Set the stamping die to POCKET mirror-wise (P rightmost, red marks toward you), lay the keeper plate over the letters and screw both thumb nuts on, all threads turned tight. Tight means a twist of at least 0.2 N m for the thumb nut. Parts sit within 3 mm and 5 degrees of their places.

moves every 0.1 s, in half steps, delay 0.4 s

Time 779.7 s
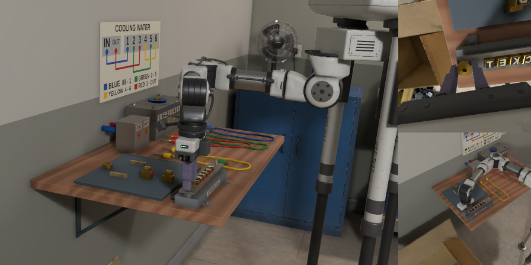C515 R495609520499600500536501593028e500553612

R500500500500618498500
R500500500500618498500e500502500
R500500500500618498500
R500500500500618498500
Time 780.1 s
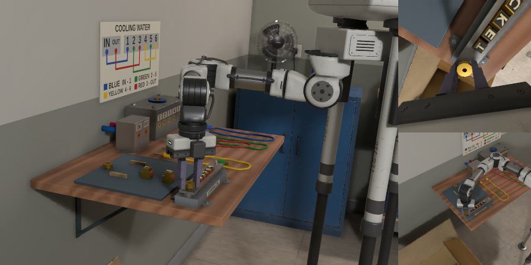C515 R495609520499600500593501537028e500552612

R500500500500618498500
R500500500500618498500e500498500
R500500500500618498500
R500500500500618498500
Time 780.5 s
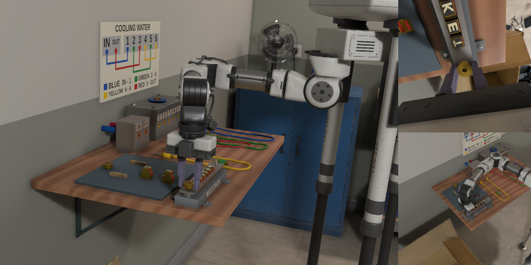C515 R495609520499600500590501456028e500552612

R500500500500618500500e500498500
R500500500500618500500
R500500500500618500500
R500500500500618500500e500498500
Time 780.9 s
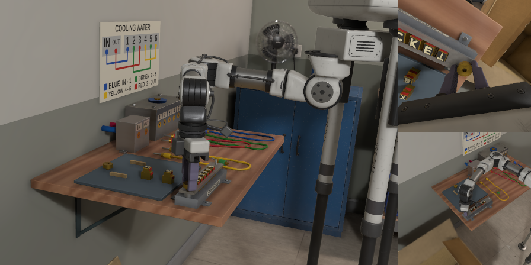C515 R495609520499600500528500404028e500550612

R500500500500612500500
R500500500500588500500
R500500500500558500510
R500500500500528500507
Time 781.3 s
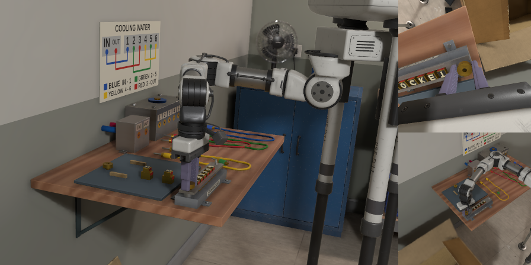C515 R495609520499600500448500414028e500549612

R500500500500504500500
R500500500500456500500
R500500500500412500500
R500500500500388500500
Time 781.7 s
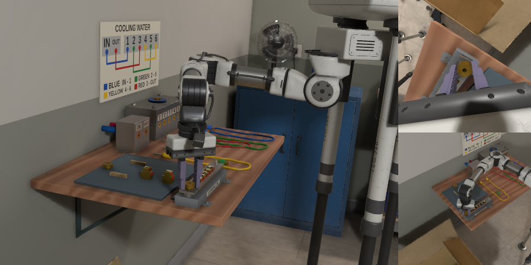C515 R495609520499600500408499461028e500549612

R500500500500382500500
R500500500500382500500
R500500500500382500500e500510502
R500500500500382500500
